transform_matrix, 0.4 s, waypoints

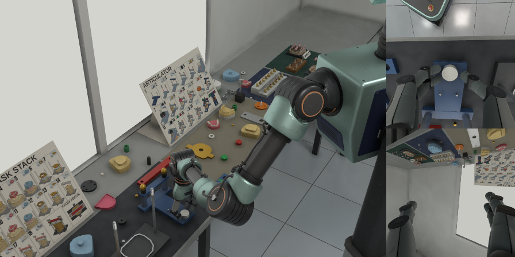R 474 -244 1134, 97 4 -25, -7 99 -12, 126, tips 0 -75 146, 12 74 147, -12 74 147. L 340 440 843, 1 -1 -100, -46 89 -1, 37, tips 0 28 145, 12 -26 147, -12 -27 147. Base. Camera -687 859 2019, 74 -32 -59, -40 -92 0
right matrix: -0.239 -0.069 0.969 0.474 -0.134 0.990 0.037 -0.244 -0.962 -0.121 -0.246 1.134; gripper: 0.126; thumb: 0.000 -0.075 0.146; index: 0.012 0.074 0.147; middle: -0.012 0.074 0.147
left matrix: -0.889 -0.457 0.012 0.340 -0.457 0.889 -0.008 0.440 -0.008 -0.012 -1.000 0.843; gripper: 0.037; thumb: 0.000 0.028 0.145; index: 0.012 -0.026 0.147; middle: -0.012 -0.027 0.147
base: 0.000 0.000 0.000

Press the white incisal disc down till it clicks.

right matrix: -0.239 -0.069 0.968 0.474 -0.134 0.990 0.037 -0.244 -0.962 -0.121 -0.246 1.134
left matrix: -0.889 -0.457 0.004 0.340 -0.457 0.889 -0.005 0.440 -0.001 -0.006 -1.000 0.854; gripper: 0.038; thumb: 0.000 0.027 0.145; index: 0.012 -0.027 0.147
